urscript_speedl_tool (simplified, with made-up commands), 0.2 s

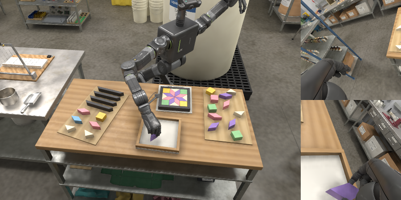R 16 1012 807, 1 100 0, 60 0 -80, 17, tips 15 24 124, 15 68 125, 6 45 63, -10 43 56, -22 42 51. L 585 649 1614, 0 100 0, -67 0 74, 96, tips 15 12 123, 21 -106 124, 4 -106 125, -13 -107 122, -28 -104 102. Base. Camera 1100, -1 69 73, 100 1 0

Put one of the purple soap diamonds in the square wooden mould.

right: speedl(in_tool([-0.002, -0.001, 0.004, 0.00, 0.00, 0.00]), a=5)
right: rq_move(250)
right: set_thumb([0.000, 0.000, 0.000])
right: set_index([0.000, 0.000, 0.000])
right: set_middle([0.000, 0.000, 0.000])
right: set_ring([0.000, 0.000, 0.000])
right: set_little([0.000, 0.000, 0.000])
left: speedl(in_tool([0.000, 0.000, 0.000, 0.00, 0.00, 0.00]), a=5)
left: rq_move(0)
left: set_thumb([0.000, 0.000, 0.000])
left: set_index([0.000, 0.000, 0.000])
left: set_middle([0.000, 0.000, 0.000])
left: set_ring([0.000, 0.000, 0.000])
left: set_little([0.000, 0.000, 0.000])
set_base([0.000, 0.000, 0.00])
